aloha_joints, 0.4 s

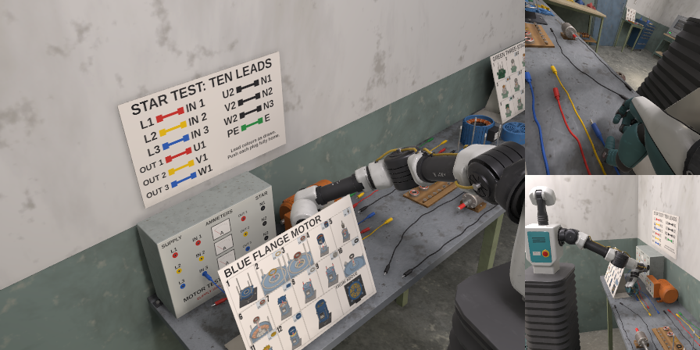R joints -13 65 61 -114 106 16, 134 -577 24, -18 -23 -96, -78 63 0, 14, tips 17 27 106, 18 67 108, 6 43 74, -10 40 66, -21 39 59. Torso joints 448. Base. Camera 668 408 1004, -25 -82 -52, -94 34 -9
[-0.226, 1.128, 1.060, -1.985, 1.849, 0.285, 0.14, 0.017, 0.027, 0.106, 0.018, 0.067, 0.108, 0.006, 0.043, 0.074, -0.010, 0.040, 0.066, -0.021, 0.039, 0.059, 0.448, 0.000, 0.000, 0.000]

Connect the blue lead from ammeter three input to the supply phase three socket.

[-0.236, 1.135, 1.017, -1.975, 1.828, 0.256, 0.14, 0.017, 0.026, 0.106, 0.018, 0.067, 0.108, 0.006, 0.044, 0.074, -0.010, 0.040, 0.066, -0.021, 0.039, 0.059, 0.448, 0.000, 0.000, -0.001]
